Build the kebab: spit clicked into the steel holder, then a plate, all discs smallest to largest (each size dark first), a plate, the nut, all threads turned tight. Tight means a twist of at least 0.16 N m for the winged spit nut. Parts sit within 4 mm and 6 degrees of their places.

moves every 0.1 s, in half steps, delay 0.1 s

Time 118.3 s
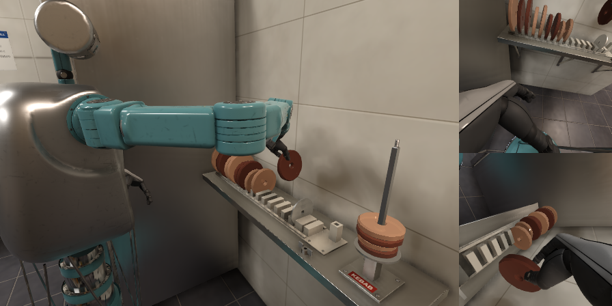C518 R548565448559579519449518584004t516533624i516559626m507545563e505520356 L408612459532565431441456432096t515512623i521394624m504394625e311589450

R524424434469492476500
R525426432468492478500e495472487
R527426433468492478500e493472491
R526426435468492478500e494476493 Le500504500
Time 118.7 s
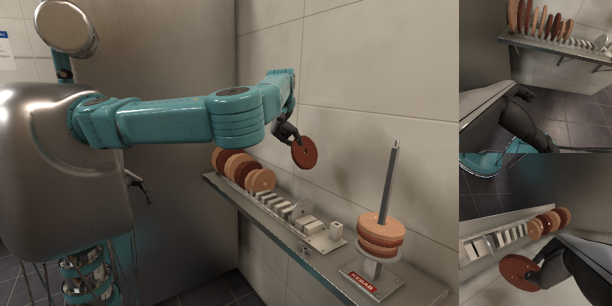C518 R554549433571570507449544574004t516533624i516559626m507545563e504515352 L408612459532565431441456432096t515512623i521394624m504394625e311589450

R526428435469492476500e494480493
R526426435469492476500
R526424435468492478500
R524426434468492478500
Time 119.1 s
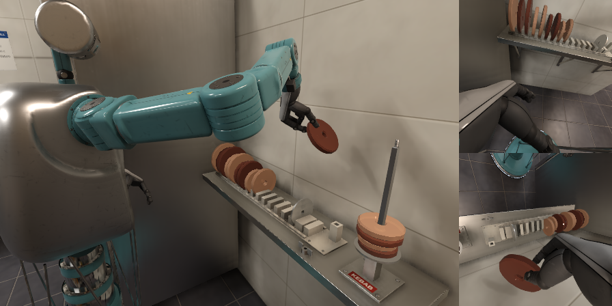C518 R560533419581558497454567559004t516533624i516559626m507545563e502511350 L408612459532565431441456432096t515512623i521394624m504394625e311589450

R526428435469492476500
R527428433469492476500
R527436431469492476500
R528450429468492478500
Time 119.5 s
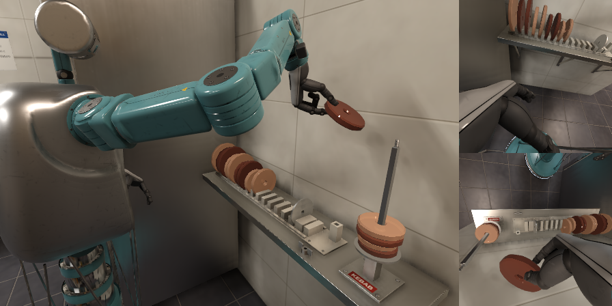C518 R566517404590542491464584540004t516533624i516559626m507545563e501508349 L408612459532565431441456432096t515512623i521394624m504394625e311589450

R529474428468492478500
R529502428471492477500
R528526429474494480500
R526542435477494482500
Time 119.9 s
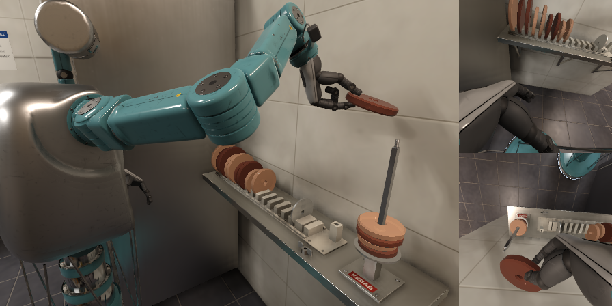C518 R572513389596525490477596518004t516533624i516559626m507545563e499510344 L408612459532565431441456432096t515512623i521394624m504394625e311589450

R524550440479494484500
R524550440480494485500
R518538453485496489500
R508518477
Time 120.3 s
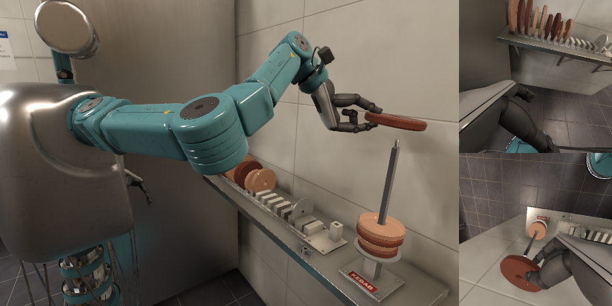C518 R577523376599513491487599503004t516533624i516559626m507545563e494518334 L408612459532565431441456432096t515512623i521394624m504394625e311589450

R502504496499500497500
R499500502
hold
R500502500
